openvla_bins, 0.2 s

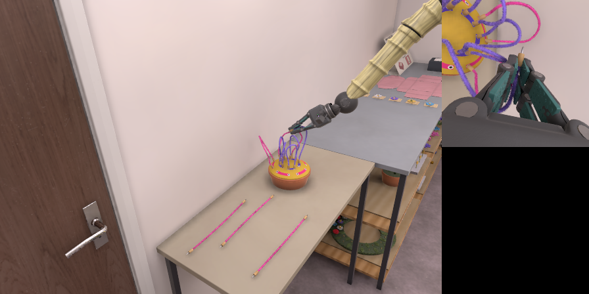R 312 -74 1427, -78 44 44, -42 -90 15, 6. Base. Camera 847, -8 -88 -48

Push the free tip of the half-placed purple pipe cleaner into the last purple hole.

134 133 122 168 108 107 0 128 128 128
